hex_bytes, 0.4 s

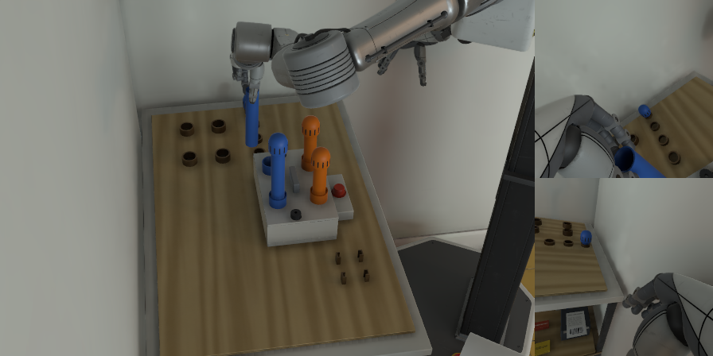R 369 1179 1704, -17 94 -28, -87 -1 49, 104, tips 9 -10 133, 25 112 135, 7 113 135, -11 113 131. L -45 996 1377, -2 100 0, 17 1 -98, 21, tips 15 -31 134, 26 -69 136, 6 -67 135, -12 -47 60. Base. Camera 2079, -1 68 74, 100 1 0

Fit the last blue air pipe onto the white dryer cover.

8007FC7FE800800800000800800800800800800800800800800800800993A4B80180180D8B1EFE800800800800800800800800800800800800800800800
